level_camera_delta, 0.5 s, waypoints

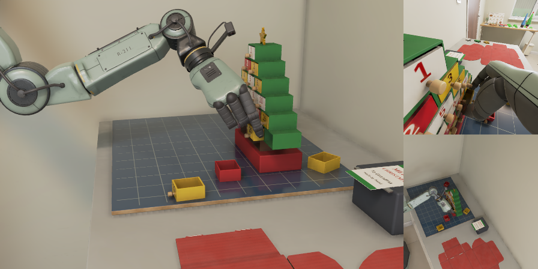R 104 254 836, 50 86 11, 19 1 -98, 24, tips 19 27 149, 20 87 150, 8 54 76, -14 52 67. Base. Camera 363, 0 31 95, 100 1 0

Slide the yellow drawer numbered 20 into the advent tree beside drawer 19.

R500500500500500500506t500496500i500504500m500499501r500500500
